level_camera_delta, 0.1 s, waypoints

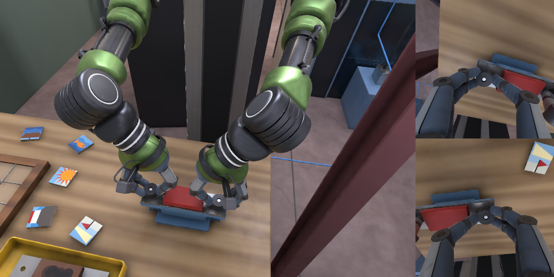R -101 482 303, -1 100 1, -98 -1 19, 18, tips 0 -18 144, 12 17 146, -12 18 146. L 40 483 279, 1 100 0, -100 1 -3, 19, tips 0 19 144, 12 -16 146, -12 -18 146. Base. Camera 558, 3 73 68, 100 -4 0

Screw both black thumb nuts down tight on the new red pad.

R500499498499562500486t500525487i500479491m500480492 L500499502501563500487t500470484i500523490m500524490 B500500500
